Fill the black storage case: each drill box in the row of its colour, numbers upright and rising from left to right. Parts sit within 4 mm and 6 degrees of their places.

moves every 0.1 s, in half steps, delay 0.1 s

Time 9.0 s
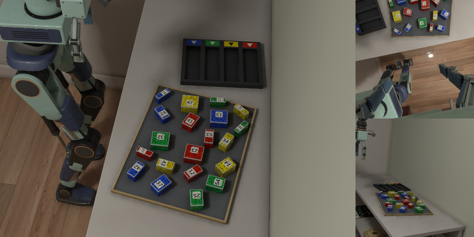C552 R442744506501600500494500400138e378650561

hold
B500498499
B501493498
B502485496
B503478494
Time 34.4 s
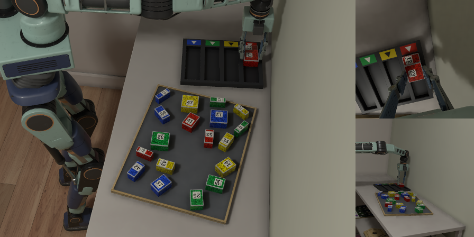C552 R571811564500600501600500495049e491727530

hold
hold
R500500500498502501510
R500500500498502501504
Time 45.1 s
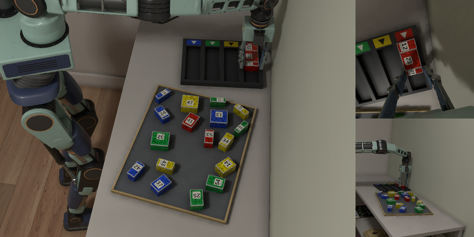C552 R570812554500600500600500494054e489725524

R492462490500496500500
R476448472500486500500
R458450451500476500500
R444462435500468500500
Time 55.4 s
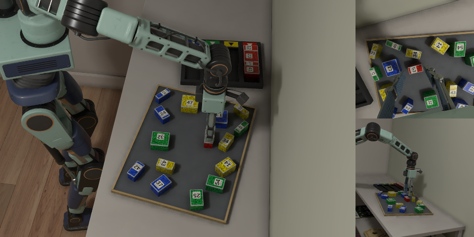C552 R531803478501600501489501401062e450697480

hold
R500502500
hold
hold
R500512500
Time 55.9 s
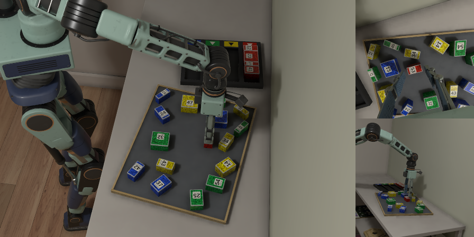C552 R531804477501600501488501401062e450698480

R500526500
R500530500
R500526500498500501492
R500516500
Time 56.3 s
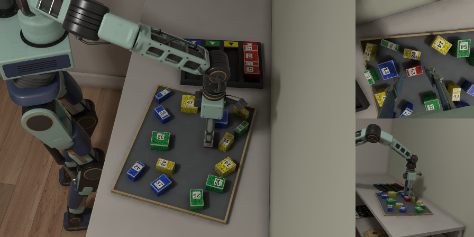C552 R531808477500600501488501401062e451700479

R501510502
R500504500
hold
R500500500500500500489
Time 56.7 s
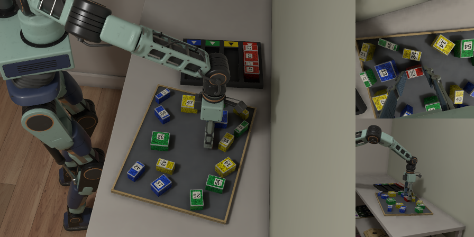C552 R531811477500600500488500401054e452701479

hold
hold
hold
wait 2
R500486500
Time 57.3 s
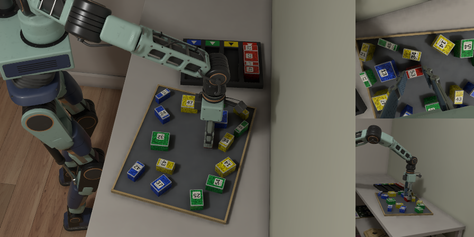C552 R531811477500600500488500401049e452701479

R500470500
R504454505500496500500
R509448514501488502500
R524454538501470502500
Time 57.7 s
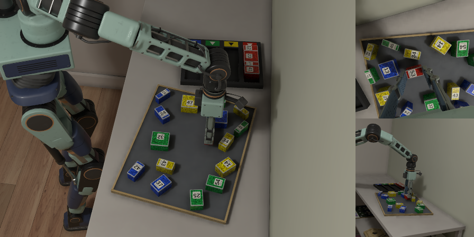C552 R531805478500600500489500401049e451699480

R539466565500452500500
R551480580500442500500
R554490583500438500500
R555496587500436500500
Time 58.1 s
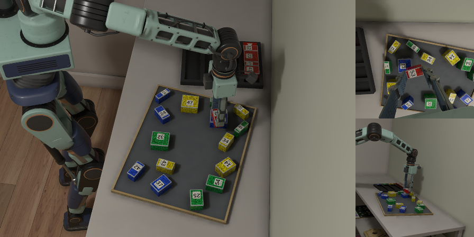C552 R539797490500600500521500402049e456698484

R555500587500436500500
R556500589502434499500
R555500587502436499500
R555500587499434498500
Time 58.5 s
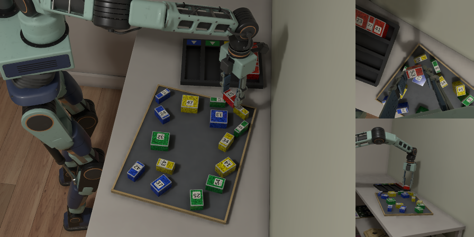C552 R550797509499600500564501423049e467704492

R555502587499436498500
R555504585500436500500
R551508580500438500500
R543512570499448498500
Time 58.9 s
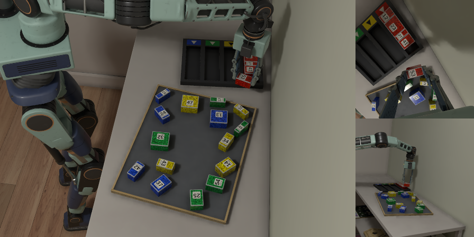C552 R562797528499600500593501463049e479712505

R533516552499460498500
R522518533501474497500
R512518517501488497500
R504510505
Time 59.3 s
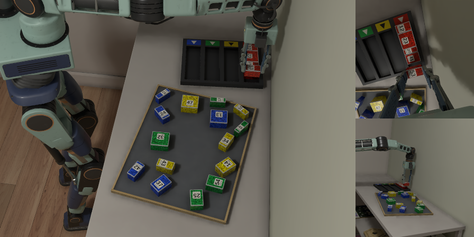C552 R569801540499600500600501493049e486719516

R501506502
R499502498500500500500
R499502498
hold
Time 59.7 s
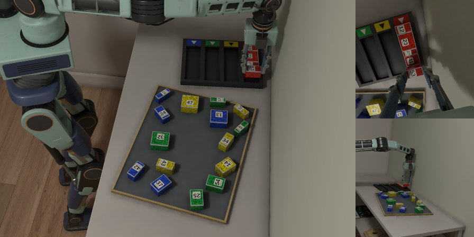C552 R570802540500600500600500495049e486719516

hold
hold
R500506500
R499512498
R499520498
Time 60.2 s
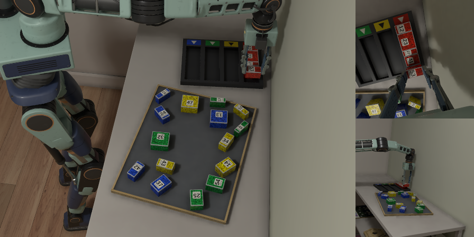C552 R570803540500600500600500495049e486720516

R500526500
R501528504
R501526504
R499522503
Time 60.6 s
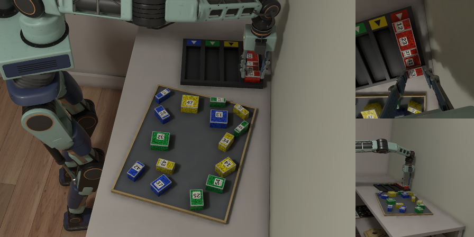C552 R570809541500600500600500495049e486722516

R498518501
R500508500
hold
hold
R500500500501500502510
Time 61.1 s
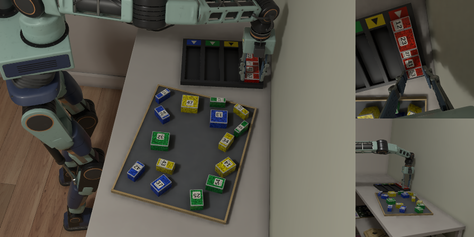C552 R569812541500600500600500495049e487724516

R500500500501500502505
R500500500500500500500
hold
R500492500
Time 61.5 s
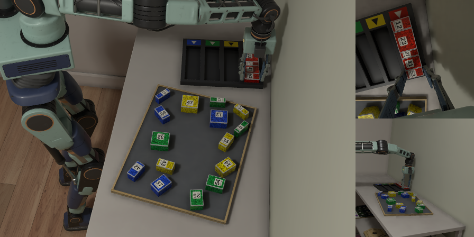C552 R569812541500600501600501495054e487725516

R502478499
R499464490500508500500
R490454472500520500500
R483456451500538500500
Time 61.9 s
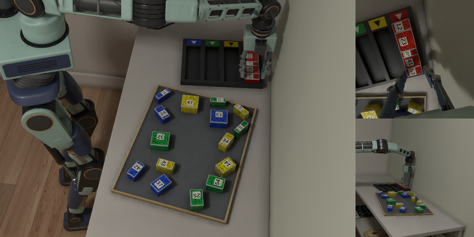C552 R570807540500600500600500492054e486722516

R477464428500556500500e472462455
R473478414500568500508e468466450
R471488410502570499500e468472450
R471496410501570502500
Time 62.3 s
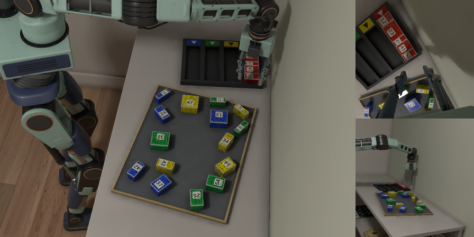C552 R565800526500600500590500456057e480714506

R472498412501568502500
R471502415500568500500
R472500412500570500500
R472498412500570500500
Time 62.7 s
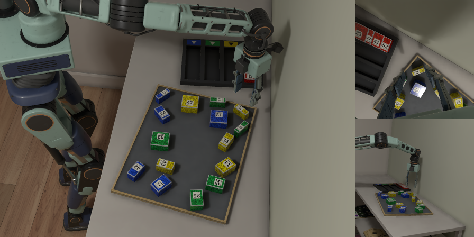C552 R559799507500600501556500417062e473710497

R473500414500568500500
R472500412500568500500
R471500410498570501500
R472500412499570503500
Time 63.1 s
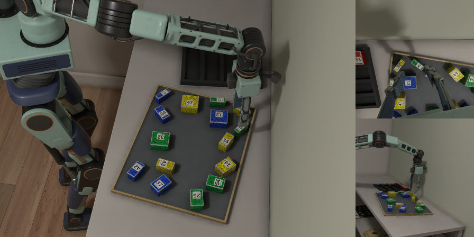C552 R553799488501600501507501400062e467709490

R474500412500570500500
R473502414500568500500
R471504410500570500500
R474510420500564500500
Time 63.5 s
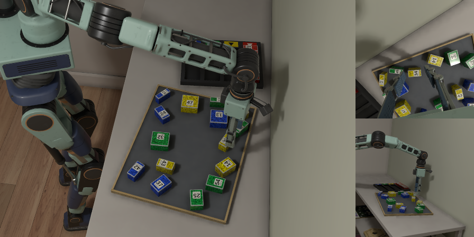C552 R547799468500600501455501410062e463710485

R478514429498556501500
R484516448498542501500
R490516470498524501500
R495514487500510500500
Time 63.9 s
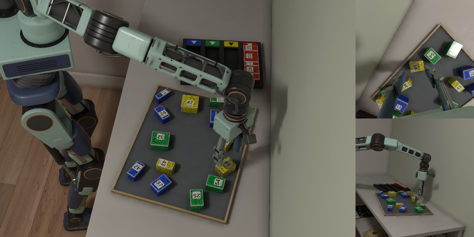C552 R543802453500600501423501437062e462714482

R500508494
R499504498
R501502502
hold
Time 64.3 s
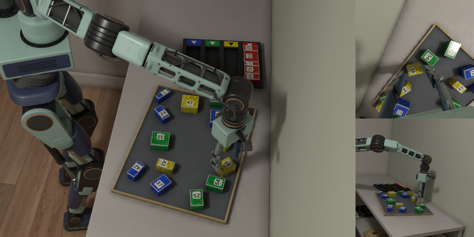C552 R542804451500600501420501440062e462715481

hold
R501514502
R501526502
R501530502
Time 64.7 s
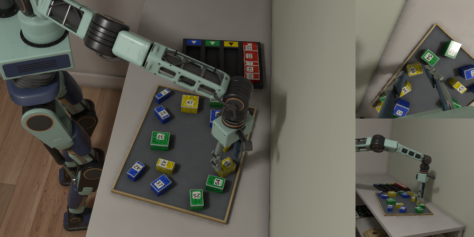C552 R542805451500600501420501440062e462716481

R500524500500500500492
R500516500e506502504
R500510500e501498504
hold
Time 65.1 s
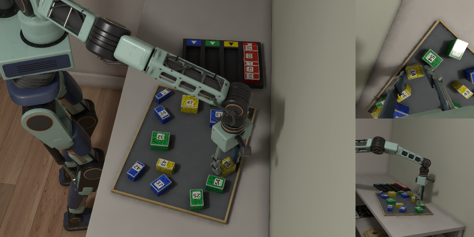C552 R542811452500600501420501440055e463718482

hold
hold
R500500500500500500489
hold
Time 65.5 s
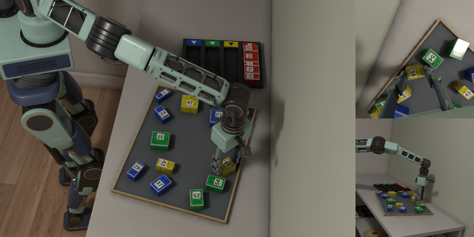C552 R542811452500600501420501440054e463718482

hold
hold
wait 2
R500482500
R501464502500498500500
